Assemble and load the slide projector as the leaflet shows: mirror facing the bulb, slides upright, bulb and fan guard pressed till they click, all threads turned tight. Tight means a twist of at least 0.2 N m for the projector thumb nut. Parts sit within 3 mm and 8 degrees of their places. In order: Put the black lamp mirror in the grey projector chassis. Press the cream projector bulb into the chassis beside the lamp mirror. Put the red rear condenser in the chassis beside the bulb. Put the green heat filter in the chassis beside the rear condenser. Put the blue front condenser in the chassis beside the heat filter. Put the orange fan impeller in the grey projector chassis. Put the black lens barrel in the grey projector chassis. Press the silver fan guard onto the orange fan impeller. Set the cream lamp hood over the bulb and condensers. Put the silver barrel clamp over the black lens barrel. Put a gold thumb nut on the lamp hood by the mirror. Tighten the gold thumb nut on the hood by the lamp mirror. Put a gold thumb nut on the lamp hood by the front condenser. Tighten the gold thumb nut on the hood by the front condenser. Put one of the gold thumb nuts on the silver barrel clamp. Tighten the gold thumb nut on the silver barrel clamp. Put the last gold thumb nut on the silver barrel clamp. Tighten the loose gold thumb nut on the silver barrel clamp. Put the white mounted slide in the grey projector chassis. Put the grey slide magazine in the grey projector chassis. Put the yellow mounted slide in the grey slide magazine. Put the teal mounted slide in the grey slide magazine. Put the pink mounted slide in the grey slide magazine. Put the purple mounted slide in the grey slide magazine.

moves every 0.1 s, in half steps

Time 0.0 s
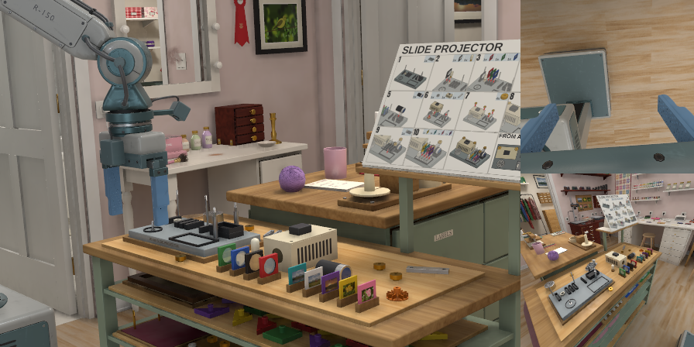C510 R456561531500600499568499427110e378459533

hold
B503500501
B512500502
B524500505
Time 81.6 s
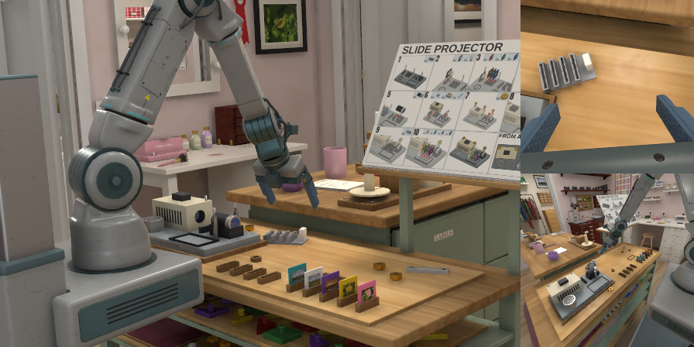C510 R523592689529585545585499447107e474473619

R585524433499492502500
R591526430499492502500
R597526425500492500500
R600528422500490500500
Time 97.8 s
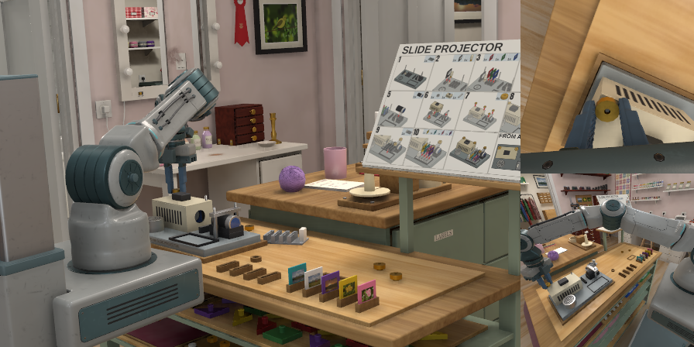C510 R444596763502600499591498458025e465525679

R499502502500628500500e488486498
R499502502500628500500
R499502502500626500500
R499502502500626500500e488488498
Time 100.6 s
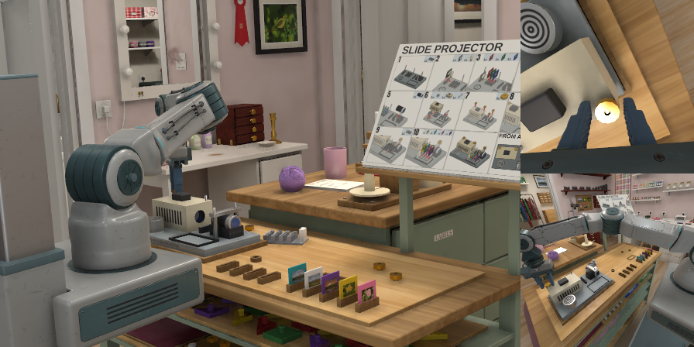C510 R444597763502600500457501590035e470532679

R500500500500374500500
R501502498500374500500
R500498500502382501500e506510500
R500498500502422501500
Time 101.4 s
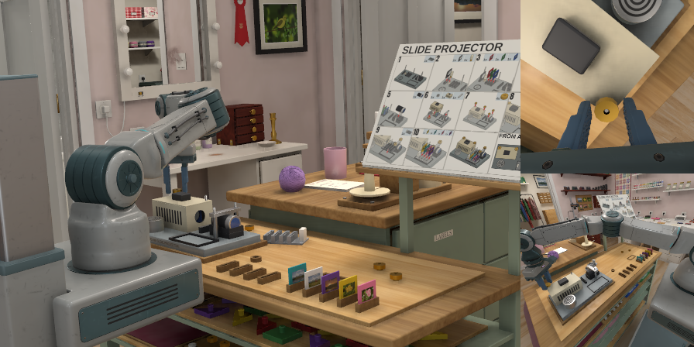C510 R443597764501600500401501511035e471535680

R501500498500600500500e500494500
R498500499500626500500
R498500499500628500500
R498500499500626500500e494488500
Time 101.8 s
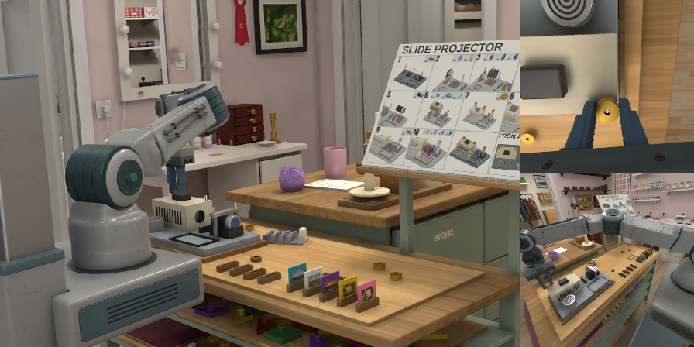C510 R444597763501600500437501578025e470533680

R498500499500626500500
R498500499500626500500
R498500499500628500500e493490502
R498500499500628500500
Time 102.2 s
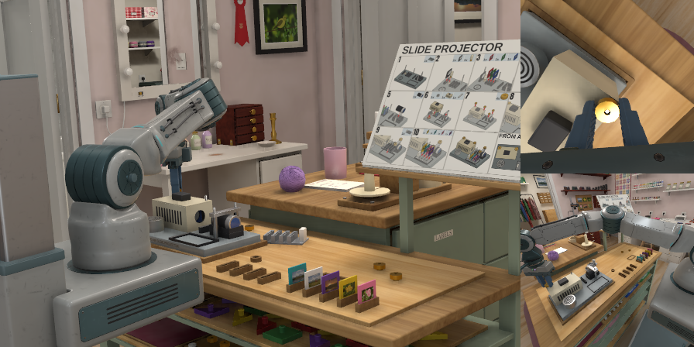C510 R444597763502600500521499598025e469530679

R498500499500626500500
R498498499500626500500e489486504
R498498499500626500500
R498498499500628500500
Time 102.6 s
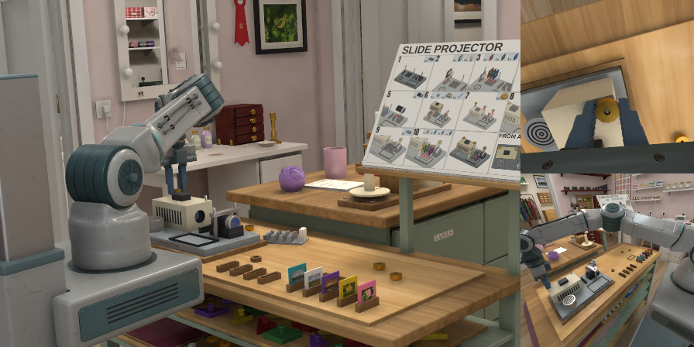C510 R444597763502600500590498545025e468527679

R498498499500628500500e489488501
R498498499500626500500
R497498500500626500500
R499498502500626500500e487486500
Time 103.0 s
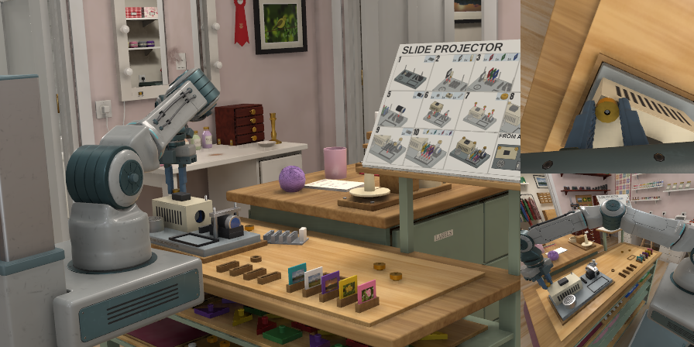C510 R444597764502600500591498458025e465524679

R499498502500628500500
R499498502500628500500
R499498502500626500500e488488498
R499498502500626500500
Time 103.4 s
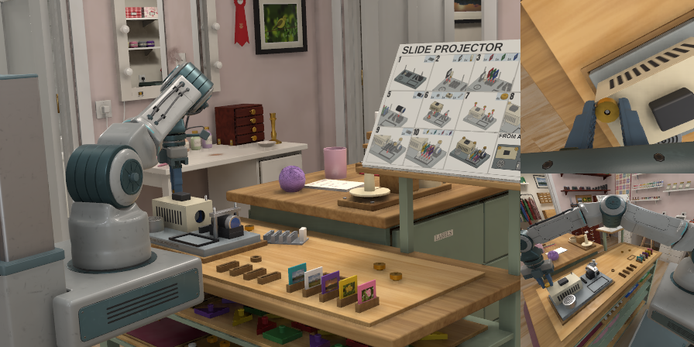C510 R444597764502600499524499403025e462522679

R499498502500628500500
R499498502500628500500
R497498500500610500510e487486497
R497498500500526500500
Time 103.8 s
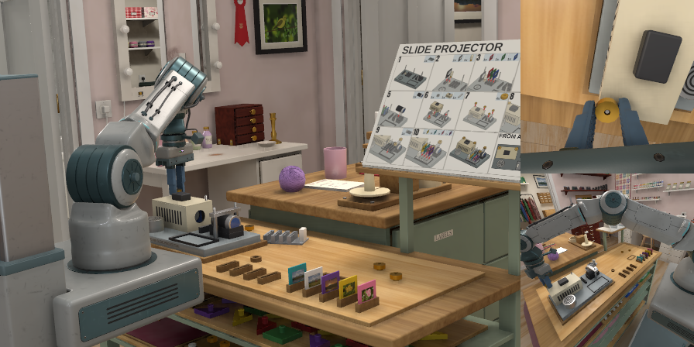C510 R443597764501600500442500419033e459518679

R500498500500436500500
R503500500500384500500
R503500500500374500500e520520501
R501500498500374500500
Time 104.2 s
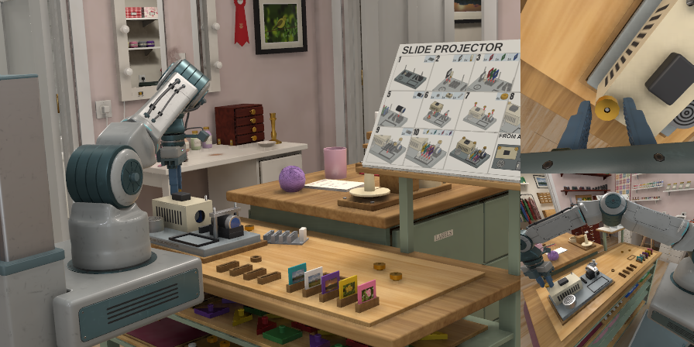C510 R443597764502600499500499400035e461521679

R503500500500374500500
R500500500500372500500
R500500500500372500500e516518500
R500500500500374500500
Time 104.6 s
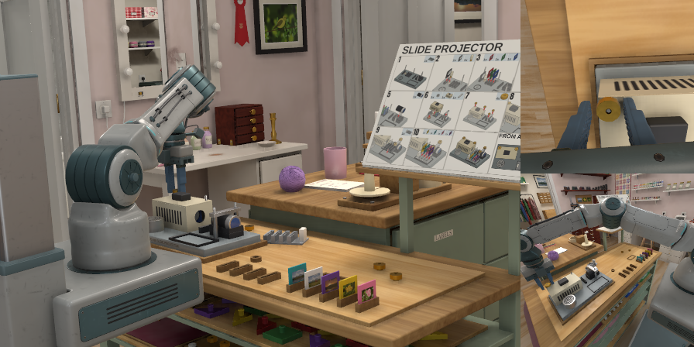C510 R443597764502600500578498438035e464524679

R501502498500374500500
R498500499500374500500e513516500
R498500499500374500500
R500500500500374500500
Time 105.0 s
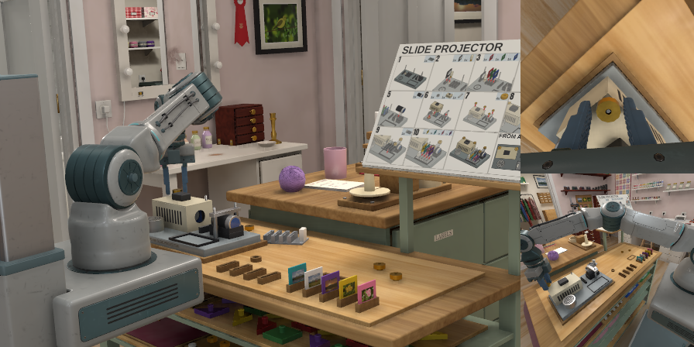C510 R443597763502600500598498522035e467527679

R500500500500372500500
R501500498500372500500e512518502
R501500498500374500500
R501500498500374500500
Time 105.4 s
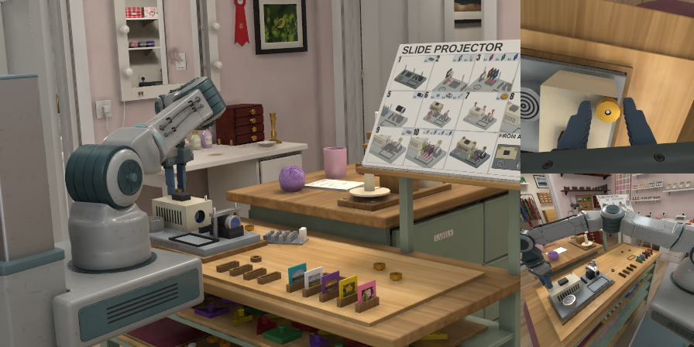C510 R444597763502600500544499590035e469530679

R500500500500374500500e506512500
R500500500500372500500
R502500501500372500500e506514500
R500500500501374498500
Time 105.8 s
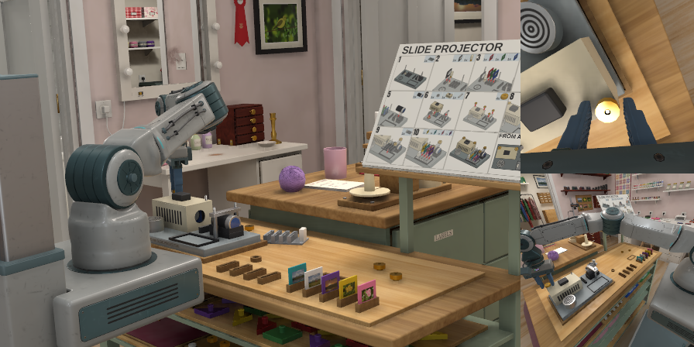C510 R444597763501600500457501590035e470532680

R500500500500374500500e507520501
R500500500500374500500
R502500501500382500500
R500500500500422500500
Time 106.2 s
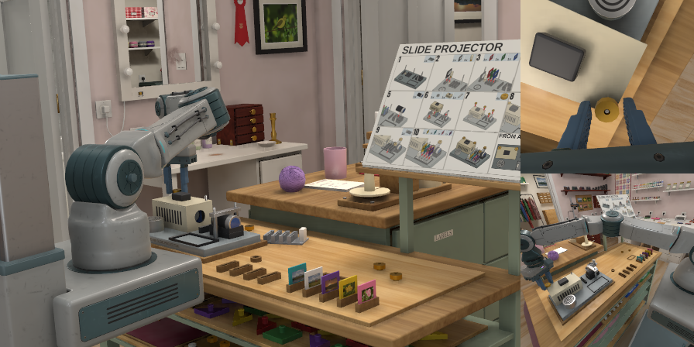C510 R444597764502600500403502525035e471535680

hold
hold
hold
R501500498500550500465e503498497
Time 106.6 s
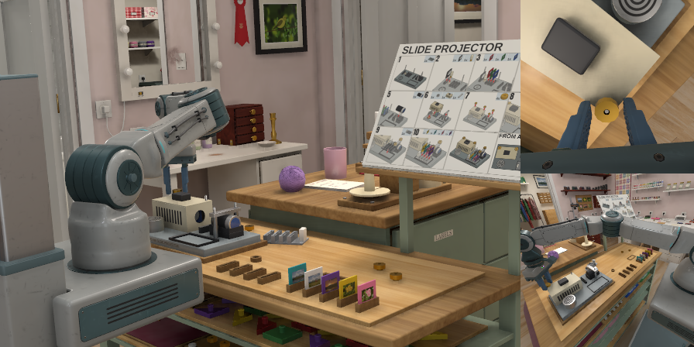C510 R443597764501600500401501511035e471535680

R501500498500600500500
R501500498500624500500e500490497
R498500499500626500500
R498498499500626500500e496488499
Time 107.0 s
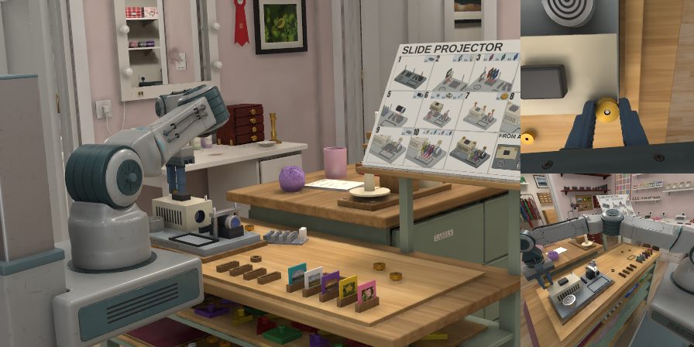C510 R444597763501600500437501578025e471533680

R498498499500628500500
R498498499500628500500e494488500
R498498499500626500500
R498498499500626500500
